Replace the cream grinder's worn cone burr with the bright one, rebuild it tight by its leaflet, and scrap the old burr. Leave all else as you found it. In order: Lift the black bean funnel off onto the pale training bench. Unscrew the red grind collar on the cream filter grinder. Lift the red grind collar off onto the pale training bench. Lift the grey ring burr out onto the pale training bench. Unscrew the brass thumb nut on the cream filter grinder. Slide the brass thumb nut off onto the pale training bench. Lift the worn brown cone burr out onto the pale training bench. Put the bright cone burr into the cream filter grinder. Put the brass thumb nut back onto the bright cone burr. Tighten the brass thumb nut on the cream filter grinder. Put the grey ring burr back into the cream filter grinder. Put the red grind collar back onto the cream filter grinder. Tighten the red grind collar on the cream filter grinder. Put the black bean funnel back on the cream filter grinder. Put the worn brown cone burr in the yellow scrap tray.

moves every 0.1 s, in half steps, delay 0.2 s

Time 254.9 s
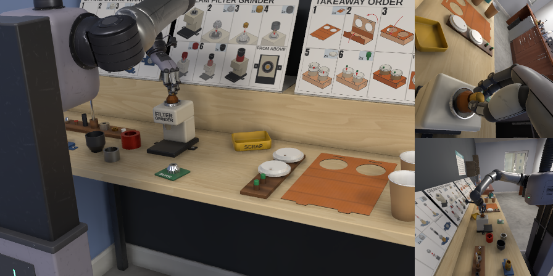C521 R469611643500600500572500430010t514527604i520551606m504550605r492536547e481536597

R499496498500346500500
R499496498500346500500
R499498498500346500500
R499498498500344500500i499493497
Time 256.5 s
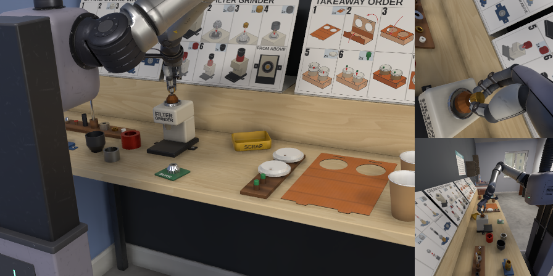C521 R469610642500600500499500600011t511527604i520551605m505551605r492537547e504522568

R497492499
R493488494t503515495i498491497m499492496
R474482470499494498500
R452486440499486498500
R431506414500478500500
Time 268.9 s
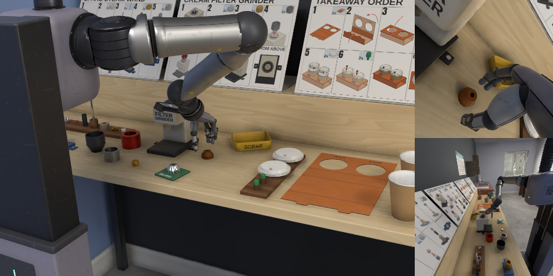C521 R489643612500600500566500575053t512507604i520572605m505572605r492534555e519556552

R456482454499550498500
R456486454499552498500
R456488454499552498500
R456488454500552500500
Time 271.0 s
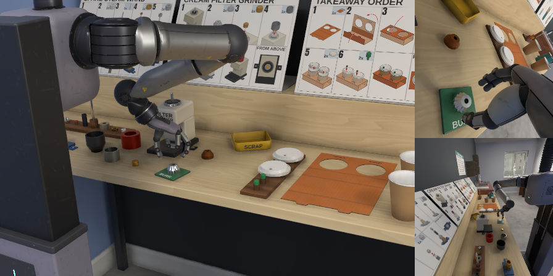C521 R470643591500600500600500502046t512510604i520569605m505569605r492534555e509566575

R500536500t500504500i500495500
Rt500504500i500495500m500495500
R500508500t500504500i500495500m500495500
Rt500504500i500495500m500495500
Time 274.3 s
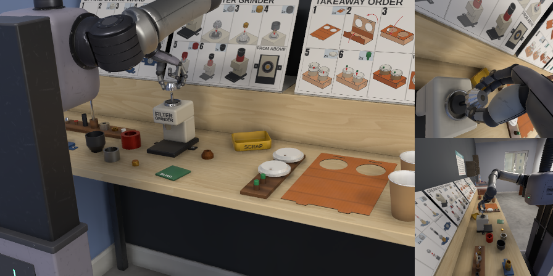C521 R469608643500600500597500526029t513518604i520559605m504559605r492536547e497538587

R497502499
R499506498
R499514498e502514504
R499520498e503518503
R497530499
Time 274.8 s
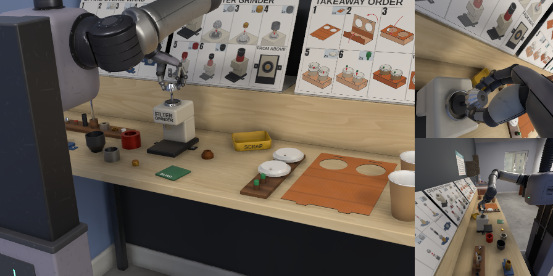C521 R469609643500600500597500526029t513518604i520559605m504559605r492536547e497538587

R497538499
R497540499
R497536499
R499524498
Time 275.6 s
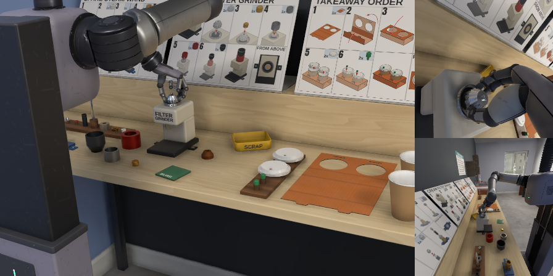C521 R469617643500600500597500526029t513518604i520559605m504559605r492536547e497543589

hold
Rt500508498i499496499m501496499
R497492499t501500500i500500501m500499500
R497464499t500499500i500502500m500502500
R497434497500498500500t500498500i500503500m499503500
R488426492500484500500t500497500i500504500m500504500
R477436482500470500500t500499500i500502500m500501500r500499502
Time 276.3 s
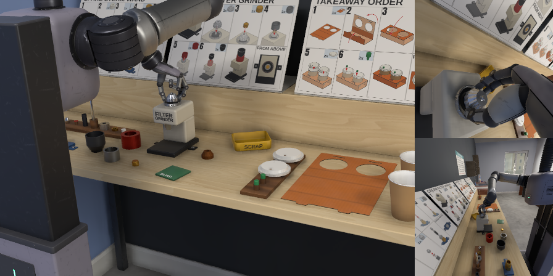C521 R469615643500600500597500526032t513516605i520560606m505561605r492536547e497543589

R467454475500456500500t500501500r500499504
R464466472500450500500m501500500r500499504
R460478470500448500500r500499505
R459486468500446500500r500499504e519490474
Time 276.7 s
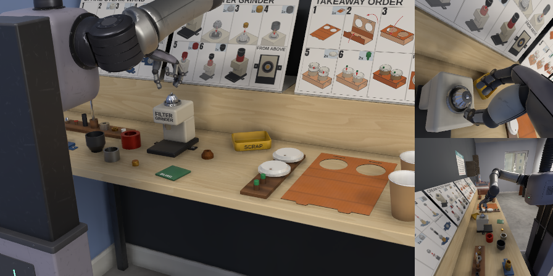C521 R465605640500600500590500544035t513515604i520563606m505562605r492535550e499535584

R459496468500446500500r500499504
R459504466500446500500r500500502
R460514465500446500500
R460522465500446500500
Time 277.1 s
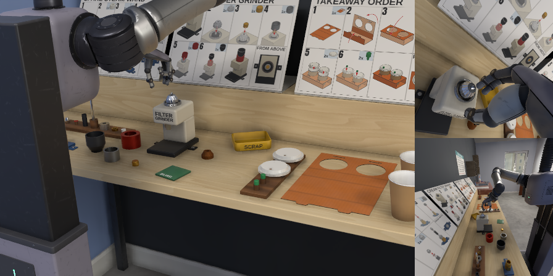C521 R459603635500600500574500568034t513516604i520563606m505563605r492534555e502534580

R462530464500448500500
R461536462500448500500
R461544462500448500500e516524491
R462550460498446501500e517528490
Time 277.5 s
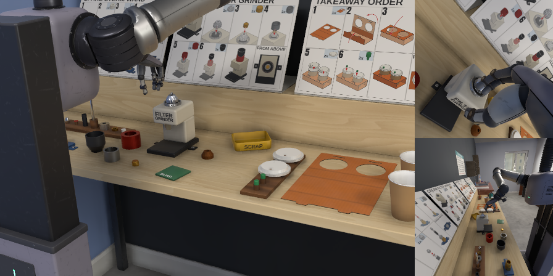C521 R454607629500600501552499586034t513516604i520563606m505563605r492534555e504534578

R464556459498446501500e517534490
R468560457500446500500
R470566457500446500500
R472570456500446500500
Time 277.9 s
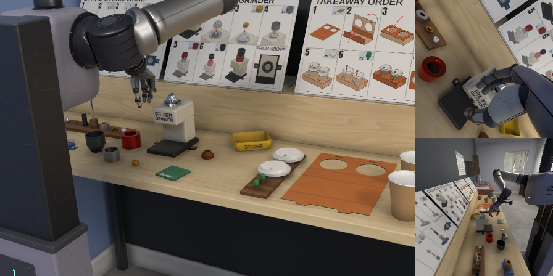C521 R449616623500600500525500597034t513516604i520563606m505563605r492534555e507539576

R473574455500446500500
R476578456500446500500
R480582454500446500500e515554489
R483584453498448501500
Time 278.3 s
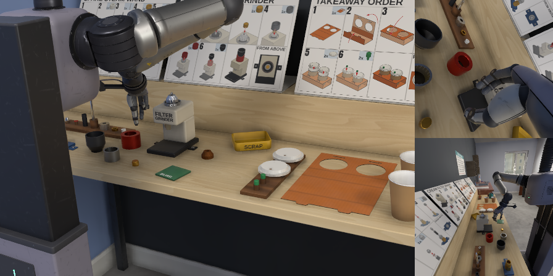C521 R445626617500600500500500600034t513516604i520563606m505563605r492534555e508544576

R488576457498454501500
R491564465500462500500
R494542476500476500500
R496524486500486500500
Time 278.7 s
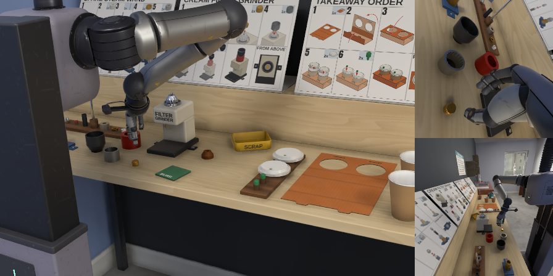C521 R443639610500600500471500596034t513516604i520563606m505563605r492534555e510553574

hold
hold
hold
hold
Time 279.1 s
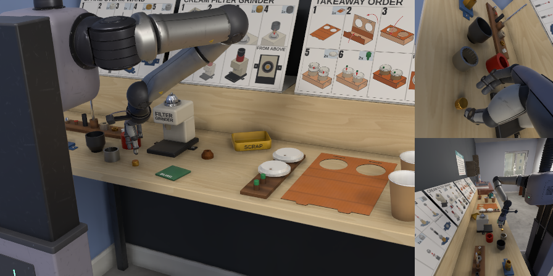C521 R442642608500600500465500594034t513516604i520563606m505563605r492534555e511554574

R498520501t500502500i499498500m500499500
R497542499t500507499i499496499m500497499r500500499
R497558499t500505500i500494500m500495500r500500501
R498558501t500504500i500495500m500495500
R498542501t500503500i500496500m500496500r500500501
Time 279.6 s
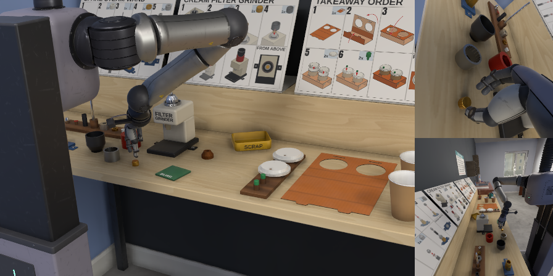C521 R442647608500600500465500594027t513520604i520559605m505560605r492534555e510558574

Rt500503500i500495500m500495500
Rt500503500i500495500m500495500
Rt500503500i500495500m500496500
Rt499503500i500495500m500495500
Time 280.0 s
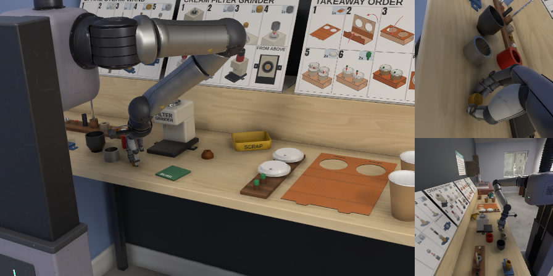C521 R442652608500600500465500594019t513523604i520554605m505555605r492534556e509562575

Rt499504500m500495500
Rt500499500i500500499m500495500
Rt501506499i499497499m500498499r500500499
R499496498t502513496i499494498m499496497r500500497
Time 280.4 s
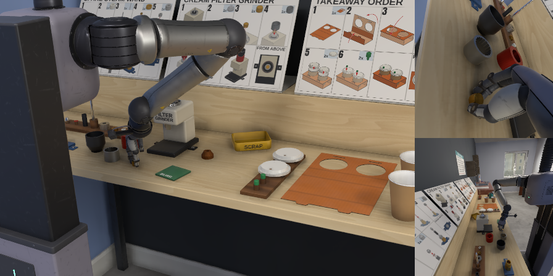C521 R442652608500600500465500594014t512524605i520550606m505551606r492534556e509562575

R497484499t502517495i499493498m499496497e504494494
R499466503500502500500t501512496i499494498m500496498
R508438514500506500500t500512497i499493498m500495498r500500498
R517410529500510500500i498492498m500494498r500500498
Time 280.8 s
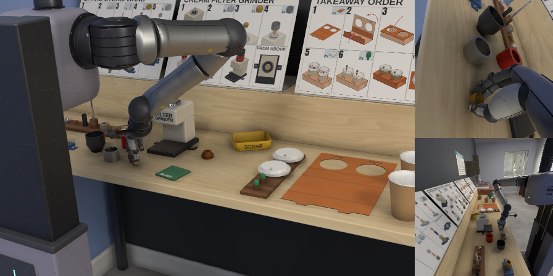C521 R442651608500600500465500594011t513527604i520550605m505550605r492534553e510562575

R528386542500514500500r500500498e508394479
R534370553500518500500t501512496r500500498e504380470
R541364558500520500500t501513495r500500498
R545364563500520500500i499492497r500500498
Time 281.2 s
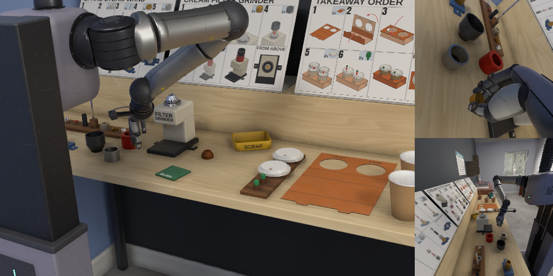C521 R446636614500600500472500596011t513526604i520550606m505550605r492534551e511547572

R553370570500522500500m500494497r500500498
R559380579500524500500t501514496r500501498e470388463
R569402592500526500500m500493497e468412477
R578428601500528500500e467438495
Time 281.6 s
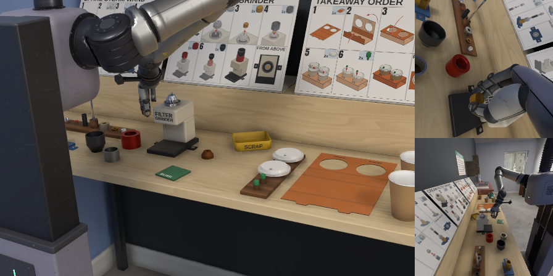C521 R453618623500600500481500598011t513526604i520549606m505550605r492534549e510532567

R576460597500526500500t501515495i498492497r500501499e473466512
R565484583500522500500
R544498555t502516495
R524502529502508499500
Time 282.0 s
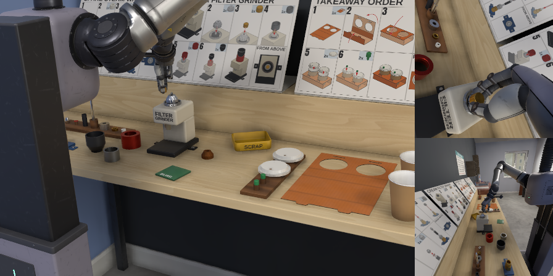C521 R466607639500600499497501600011t513526604i520549605m505550605r492535547e504520566

Ri498491497
R502498504
R498498501
hold
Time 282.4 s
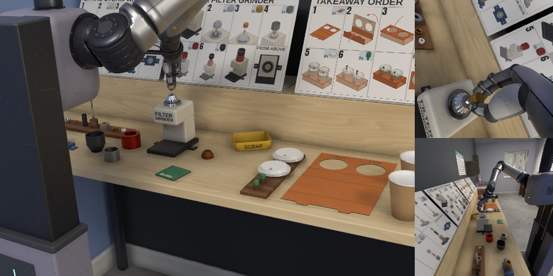C521 R469607642500600500500500600011t513527604i520549606m505550605r492536547e503521568

hold
R496504500
R496508500
R496512500
R496514502
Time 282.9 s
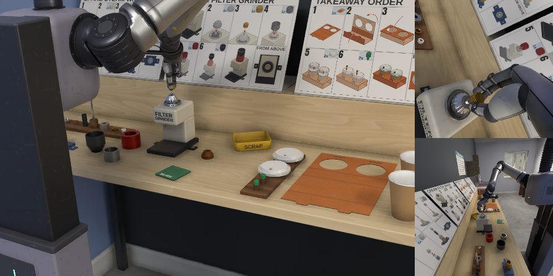C521 R469608643500600500500500600011t513527604i520550606m505550605r492536547e503521568

R496516502
R498514501
R497510499
hold
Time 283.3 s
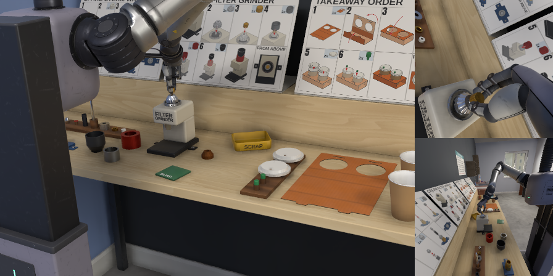C521 R469610643500600500500500600011t513527604i520550606m505550605r492536547e504522569

hold
hold
hold
hold
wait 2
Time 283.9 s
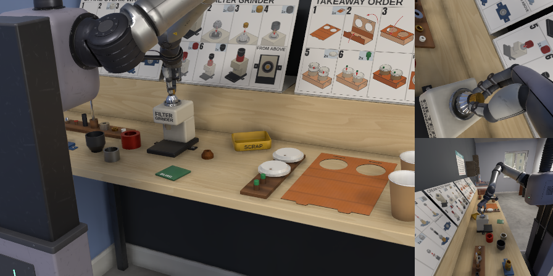C521 R469611643500600500500500600010t513526604i520549606m505550605r492536547e504523569

R496502502t500516495
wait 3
R498500501498510501500
R500500500498528501500
R500500500498566501500
R500500500500606500500e472510550
R500500500500634500500
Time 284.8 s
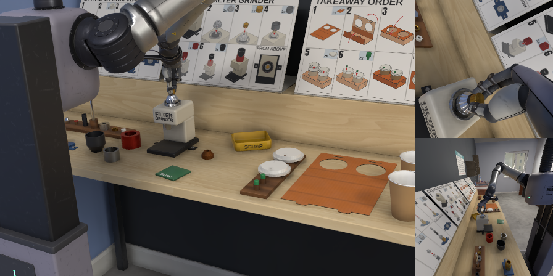C521 R469611643499600500513500599010t512526604i520548606m505550605r492536547e504524571

R500500500501648497500
R500500500501654497500
R497500499501656497500
R497500499499656498500
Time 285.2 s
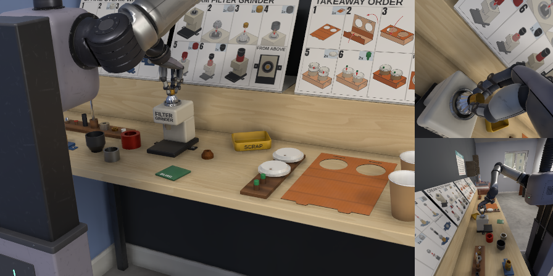C521 R469611643499600500576501565011t512526604i520548605m505550605r492536547e495525582

R497500499499656498500
R497500499500656500500t503517494
R497500497500656500500
R497500497500656500500
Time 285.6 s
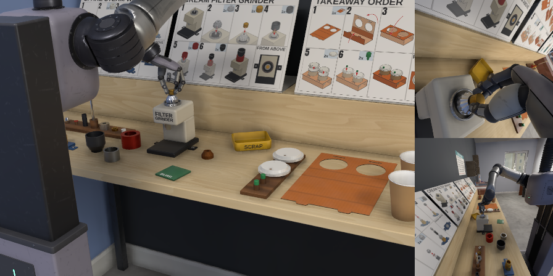C521 R469611643500600500599500487010t511526604i520548605m505550605r492536547e485531593

R495500498498656501500
R496500500498656501500
R496498500498656501500
R496498500500654500500
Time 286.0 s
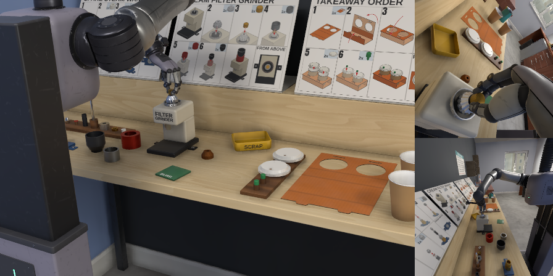C521 R469611643500600500557500418010t512527604i520549606m505551605r492536547e481539599

R496498500500654500500
R496498500500654500500
R496498500500656500500
R496498502500656500500
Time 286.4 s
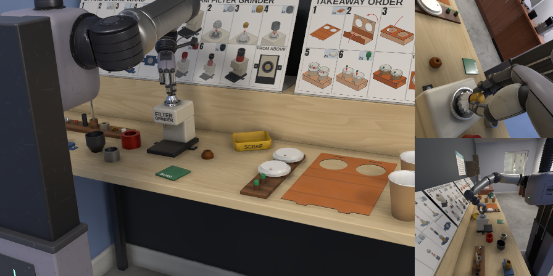C521 R469611643500600500478500402010t512527604i520549606m505551605r492536547e485545598

R496498502500656500500e597502424
R496498502501656502500t502514496
R496498502501658502500t502515495i498490496e602500394
R499498503501658502500
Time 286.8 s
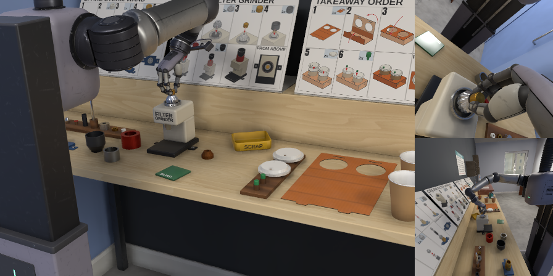C521 R469611642501600500413501450010t513527604i520549606m505550605r492536547e498545588

R499498503501650502500t501512496i498493497m500495497
R499498503502618504500t500504499i499498499m500498499
R498498501502580504500t500499500i500501500m500501500
Rt500498500i500502500m500502500
